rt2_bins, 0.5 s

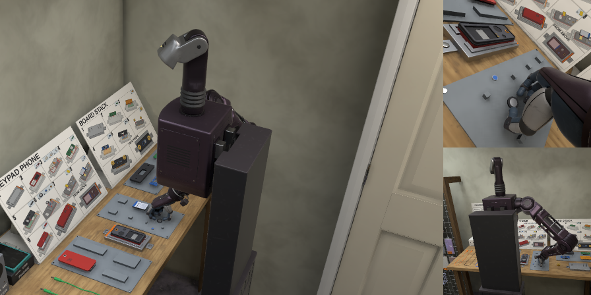R 228 -210 854, -3 10 -99, 95 31 1, 12, tips 14 22 90, 15 58 92, 5 36 62, -8 34 55, -18 33 49. Base. Camera -373 1086 2077, 25 -81 -53, -93 -34 9

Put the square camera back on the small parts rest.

0 135 136 153 128 127 161 255 128 134 126 129 120 125 128 128 127 128 128 127 128 128 129 128 128 128
